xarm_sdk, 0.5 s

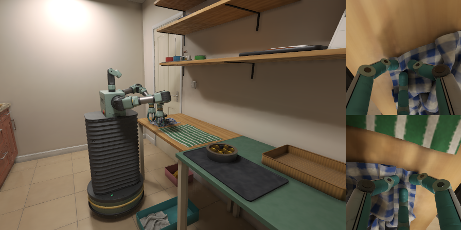R 448 -116 15, 0 0 -100, -97 26 0, 21, tips 0 -17 146, 17 10 146, -16 10 146. L 443 77 15, 0 -1 -100, 96 26 0, 18, tips 0 17 146, 15 -9 146, -14 -8 147. Base. Camera -319 -1680 546, 49 84 -24, 86 -50 1
right.set_servo_cartesian([447.7, -115.7, 15.1, -180.0, 0.2, -104.9])
right.set_gripper_position(125)
right.move_thumb(0.0, -16.7, 146.2)
right.move_index(17.0, 10.1, 146.0)
right.move_middle(-16.1, 9.5, 146.4)
left.set_servo_cartesian([442.9, 76.7, 15.3, 179.9, 0.5, 105.3])
left.set_gripper_position(109)
left.move_thumb(0.0, 17.3, 146.5)
left.move_index(15.3, -9.0, 146.0)
left.move_middle(-14.2, -8.2, 146.5)
base.move(0.0, 0.0, 0.0)

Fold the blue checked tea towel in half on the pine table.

right.set_servo_cartesian([446.4, -116.7, 11.9, -180.2, 0.1, -105.0])
right.set_gripper_position(44)
right.move_thumb(0.0, -9.1, 146.1)
right.move_index(11.4, 6.6, 145.9)
right.move_middle(-9.1, 5.8, 146.4)
left.set_servo_cartesian([442.9, 77.6, 12.0, 179.9, 0.4, 105.3])
left.set_gripper_position(19)
left.move_thumb(0.0, 9.2, 146.4)
left.move_index(9.5, -5.3, 146.0)
left.move_middle(-6.8, -4.2, 146.4)
base.move(-0.2, -0.1, 0.0)
